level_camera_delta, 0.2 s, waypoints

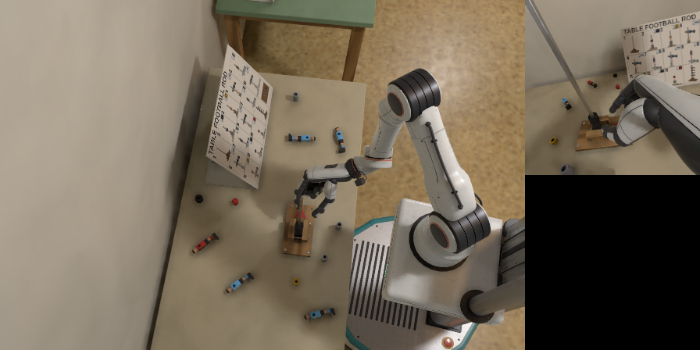R 85 1647 518, -34 70 -62, -89 -2 46, 18, tips 22 38 176, 22 94 178, 9 62 97, -14 57 87, -31 57 79. Base. Camera 1759, -4 93 36, 100 4 0

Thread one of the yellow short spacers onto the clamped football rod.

R540510540502520498501t500500500i500499500m499500503r500500503l501499502 B500500500
